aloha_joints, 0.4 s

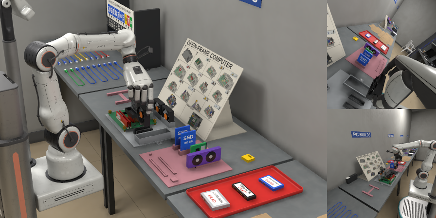R joints -11 -16 116 -72 114 73, 409 -64 973, -1 0 -100, -12 -99 0, 49, tips 21 18 176, 21 113 178, 9 64 89, -14 61 79, -31 59 72. Torso joints 326. Base. Camera -610 -1771 1888, 50 76 -42, 84 -55 0
[-0.199, -0.275, 2.021, -1.260, 1.984, 1.271, 0.36, 0.021, 0.018, 0.176, 0.021, 0.113, 0.178, 0.009, 0.064, 0.089, -0.014, 0.061, 0.079, -0.031, 0.059, 0.072, 0.326, 0.000, 0.000, 0.000]

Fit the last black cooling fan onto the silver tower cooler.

[-0.199, -0.276, 2.020, -1.260, 1.984, 1.270, 0.25, 0.022, 0.045, 0.173, 0.023, 0.086, 0.174, 0.009, 0.064, 0.089, -0.014, 0.061, 0.079, -0.030, 0.058, 0.073, 0.326, 0.014, 0.100, 0.000]
